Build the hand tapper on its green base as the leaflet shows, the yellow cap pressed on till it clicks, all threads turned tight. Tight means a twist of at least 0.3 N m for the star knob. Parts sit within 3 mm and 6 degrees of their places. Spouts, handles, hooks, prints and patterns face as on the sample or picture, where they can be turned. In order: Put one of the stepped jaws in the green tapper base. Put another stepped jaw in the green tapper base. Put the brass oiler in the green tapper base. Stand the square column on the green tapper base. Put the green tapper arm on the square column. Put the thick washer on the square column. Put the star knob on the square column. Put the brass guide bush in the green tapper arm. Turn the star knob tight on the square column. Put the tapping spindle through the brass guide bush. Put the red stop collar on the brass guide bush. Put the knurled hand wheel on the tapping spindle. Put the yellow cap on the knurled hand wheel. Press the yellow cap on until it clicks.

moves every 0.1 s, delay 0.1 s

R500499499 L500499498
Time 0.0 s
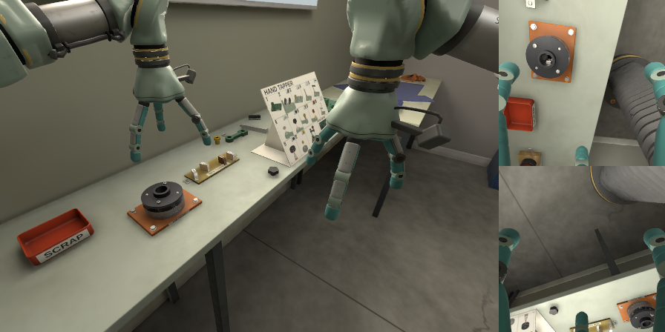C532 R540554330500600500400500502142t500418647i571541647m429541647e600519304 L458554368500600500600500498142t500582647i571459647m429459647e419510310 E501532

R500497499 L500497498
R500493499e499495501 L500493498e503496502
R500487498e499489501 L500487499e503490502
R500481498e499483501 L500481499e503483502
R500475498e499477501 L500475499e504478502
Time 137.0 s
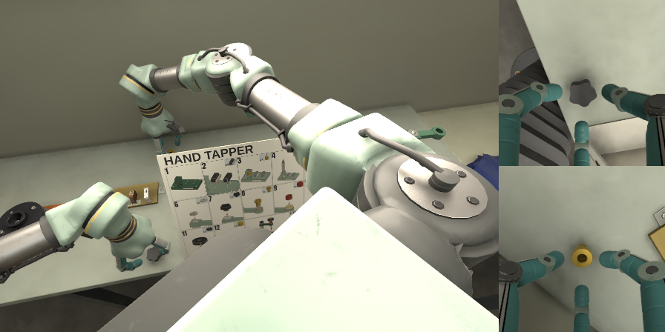C554 R434647380500600500414500448046t500469647i527516647m473515647e495564353 L438651297500600500455500589051t500534647i529483646m471483647e387581250 E458554

L503523499
L502519500500498500500
L501511499
hold
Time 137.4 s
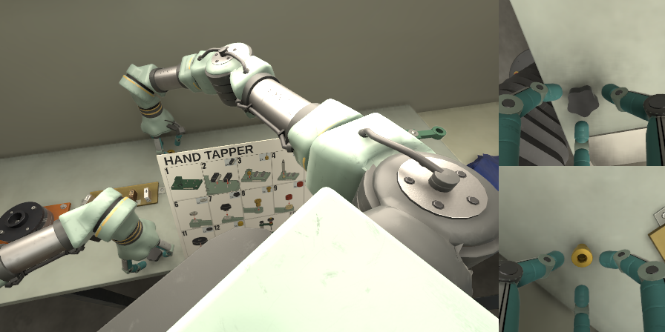C554 R434647380500600500414500448046t500469647i527516647m473515647e495564353 L438658297500600499453500588051t500534647i529483646m471483647e389585250 E458554

hold
Lt500496500i497502500m504502500
Lt500495500i496502500m505503500
Lt500495500i496502500
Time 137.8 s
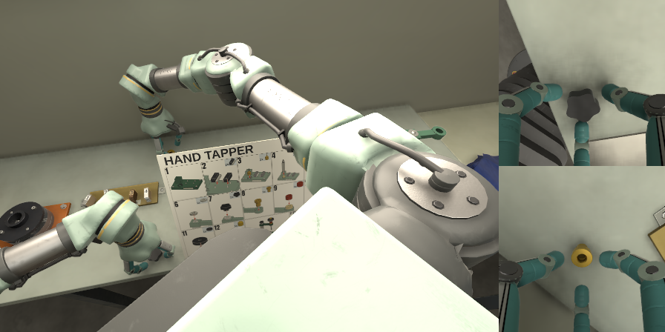C554 R434647380500600500414500448046t500469647i527516647m473515647e495564353 L438659297500600500453500588048t500532646i528484646m472484647e389586249 E458554

Lt500495500i496502500m505503500
Lt500495500i496502500m505503500
Lt500495500i496502500m505503500
Lt500495500i496502500m505503500
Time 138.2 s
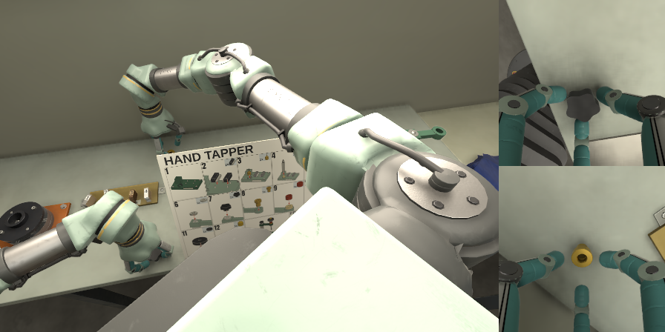C554 R434647380500600500414500448046t500469647i527516647m473515647e495564353 L438659297500600500453500588036t500526646i523486646m478487647e389586249 E458554

Lt500500501i496502500m501501500
Lt500497499i497502499m504503498
Lt500492496i490506495m511507494
Lt500487494i485509492m517510491
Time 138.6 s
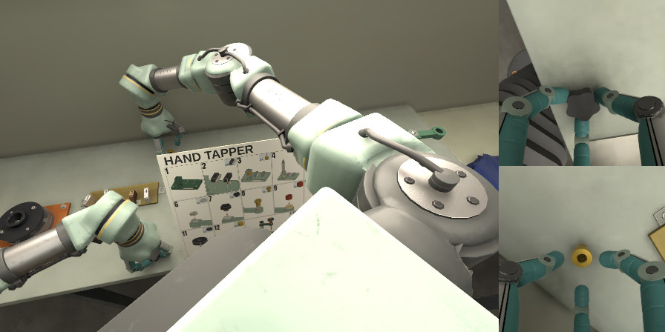C554 R434647380500600500414500448046t500469647i527516647m473515647e495564353 L438658297500600500453500588032t500524647i521488646m480488647e389586249 E458554

Li486508493m516509492
Lt500490496i489506495m512507494
hold
hold
R501509498 Li490507495
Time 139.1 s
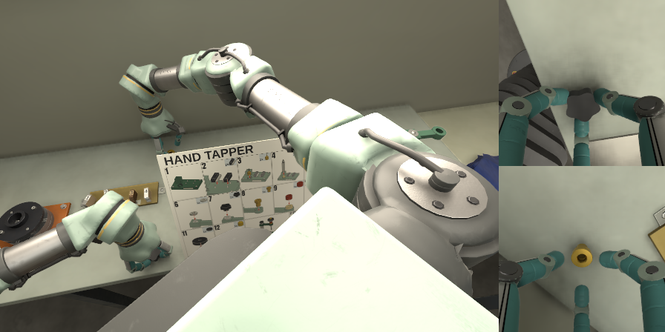C554 R434647380500600500414500448046t500469647i527516647m473515647e495564353 L438659297500600500453500588030t500524646i521488646m481488646e389586249 E458554

R501519498
R501523498
R501519498
hold
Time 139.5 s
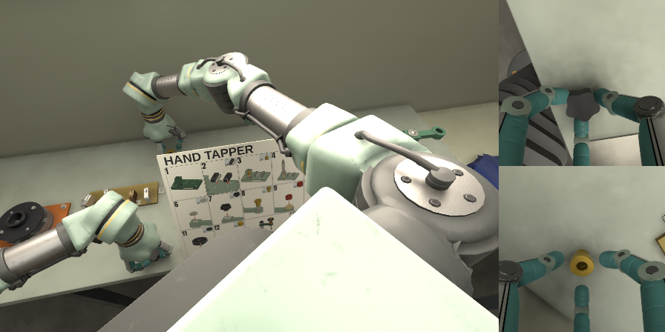C554 R433653380500600500414500448046t500469647i527516647m473515647e493569351 L438659297500600500453500588031t500524646i521488646m481488646e389586249 E458554

R501504498 Lm511508495
hold
Rt500504500i497498500m504498500
R502498498t500505500i496497500m505497500
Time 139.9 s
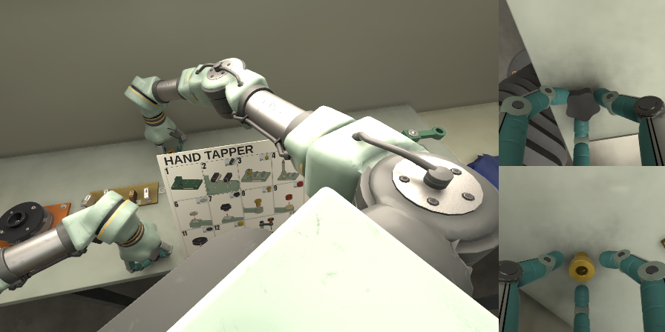C554 R433655380500600500414500448045t500470647i526515647m474515647e493570350 L438659297500600500453500588031t500524646i521488646m481488646e389586249 E458554

Rt500505500i496497500
Rt500505500i496497500m505497500
Rt500505500i496498500m505497500
Rt500505500i496498500m505497500
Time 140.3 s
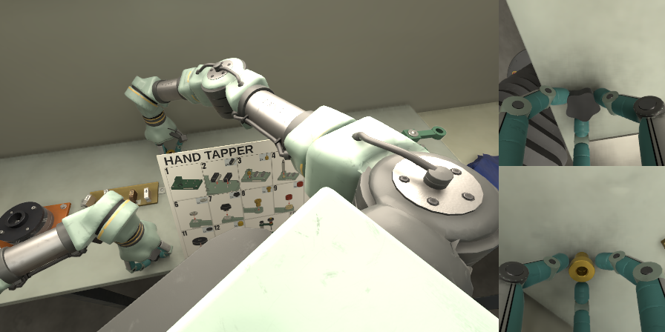C554 R433655380500600500414500448032t500476647i521512647m480512647e493570350 L438659297500600500453500588031t500524646i521488646m481488646e389586249 E458554

Rt500505500i495498500m505497500
Rt500505500i496498500m505497500
Rt500502499i497498499m503498498
Rt500506497i492495496m509495495 Lm510509495
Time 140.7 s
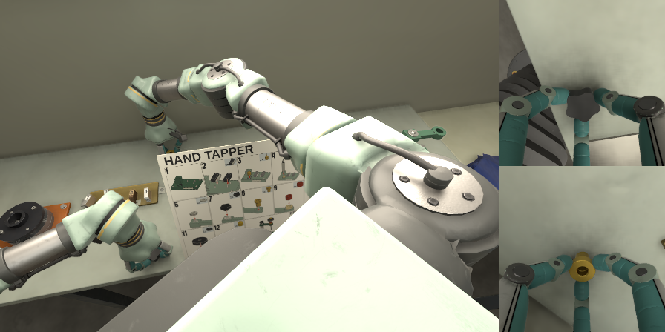C554 R433655380500600500414500448026t500479647i519511647m482510648e493570350 L438659297500600500453500588031t500524646i521488646m481488646e389586249 E458554

Rt500510495i486492493m515492492
Rt500512494i485491491m516491491
Ri486492492
Rt500508497i490494495m511494495
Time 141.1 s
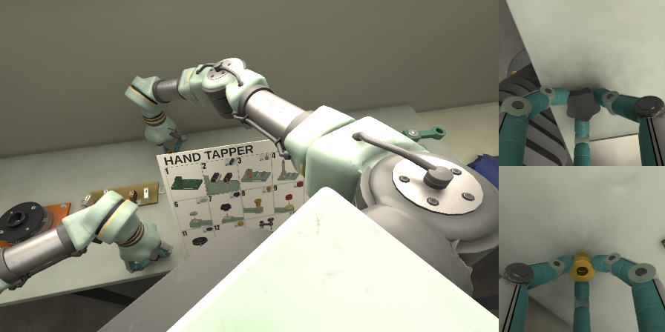C554 R433655380500600500414500448024t500480646i518510646m483509646e493570350 L438659297500600500453500588031t500524646i521488646m480489646e389586249 E458554

Ri491494496
hold
hold
R502490498 L500490499
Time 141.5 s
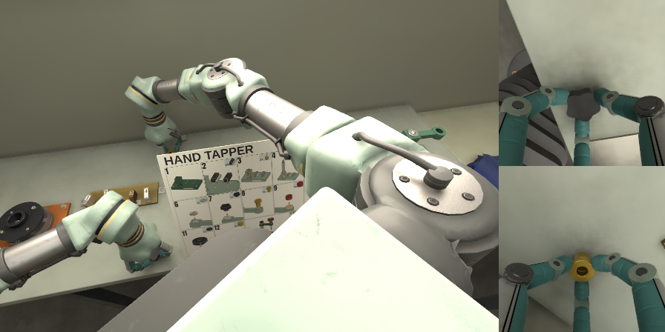C554 R433655380500600500414500448024t500480646i518510646m483510647e493570350 L438659297500600500453500588031t500524646i521488646m480489646e389586249 E458554

R504481497500499500500 L500480500500499500500
R511469495500493500500 L499465500500493500500
R519462492500487500500 L498454500500486500500
R526458489500481500500 L496447500500480500500
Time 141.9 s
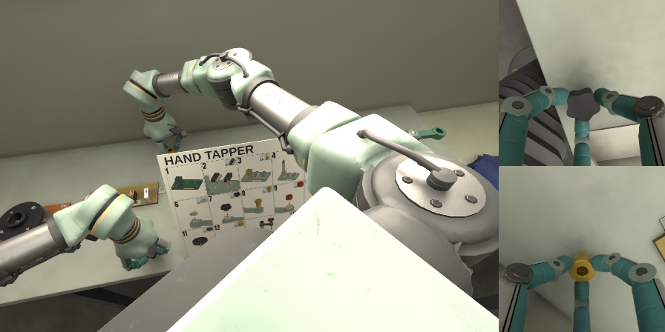C554 R436647379500600500418500443024t500480646i518510646m483510647e499564355 L438650297500600500447500585031t500524646i521488646m480489646e387581250 E458554

R530458488500479500500 L495445501500478501500
R532459487500478500500t500509496i489494495m512493494 L495445500500478500500
R532460487500478500500t500511495i487493494m513492493 L494445500500479500500
R532461487500479500500t500512495i486492493m515491492 L494445500500479500500
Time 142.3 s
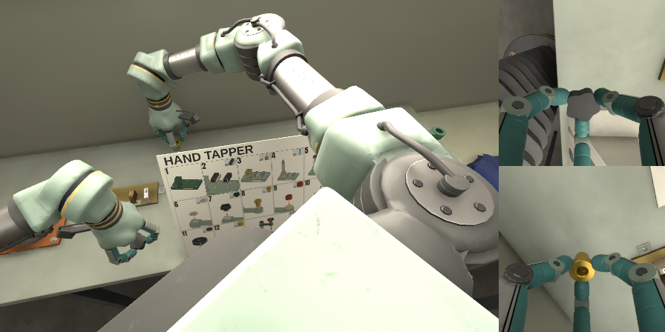C554 R446634376499600501434500425024t500480646i518510646m483509646e512553361 L436632298500600500428500569031t500524646i521488646m480489646e384571251 E458554

R531461486500479499500 L494445500500478500500
R532461486500479499500 L494446500500478500500
R532461486499478499500 L494446500500478500500
R532461487499479500500 L493446500500479500500t500489496i491508496m511508495
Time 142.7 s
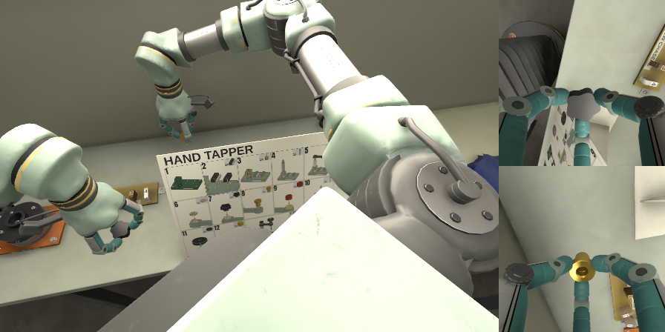C554 R456621372500600501455501411024t500480646i518511646m483509646e524543364 L434614298500600500413499549031t500524646i521488646m480489646e382561251 E458554

R531461487499479500500 L494445500500478500500e498472502
R531461487500479500500 L494445500500478500500
R531462487500478499500 L494447500500478500500
R528465488500478499500 L495452500500479500500
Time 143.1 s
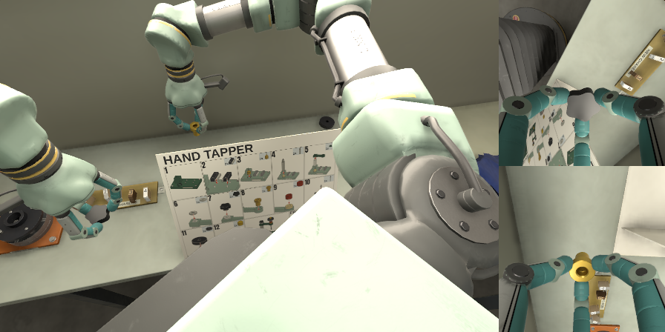C554 R467608368499600500478500402024t500480646i518511646m483509646e536534364 L431595299500600500403500525031t500524646i521489646m481489646e382550252 E458554

R523470490500479499500 L495459500500479500500
R516479492500482500500 L497471499500482500500
R511485494500486500500 L497480499500486500500
L498489499500492500500
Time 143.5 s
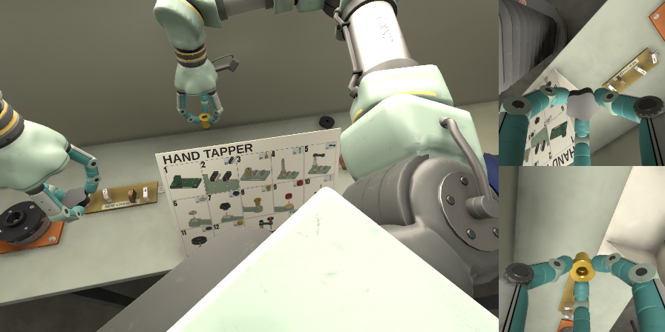C554 R473600366499600500500500400024t500480646i518511646m483509646e543529363 L430583299499600500400499504031t500524646i521489646m481489646e382543252 E458554

L499494499500496500500
R501498498500499499500
hold
hold
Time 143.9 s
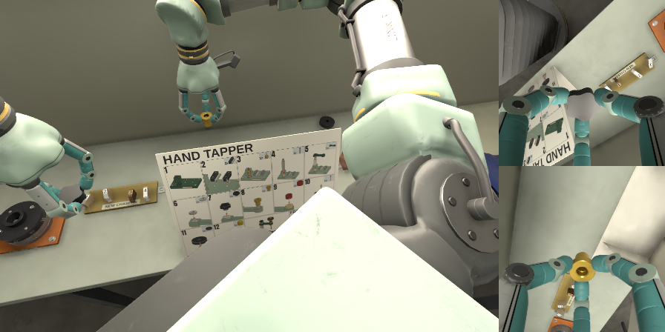C554 R474599365500600500503500400024t500480646i518511646m483509646e544528363 L430582299500600500400500500031t500524646i521489646m481489646e382542252 E458554

hold
hold
hold
R499499498
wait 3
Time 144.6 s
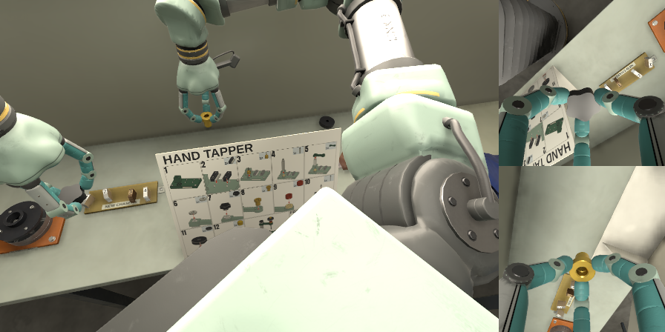C554 R474599365500600500503500400024t500480646i518511646m483509646e543528363 L430582299499600500400499500031t500524646i521489646m481489646e382542252 E458554

hold
B499498497
Ri487490493m515492492 Lt500489495i490507496m510509495 B498493487
B495485472
B492477457
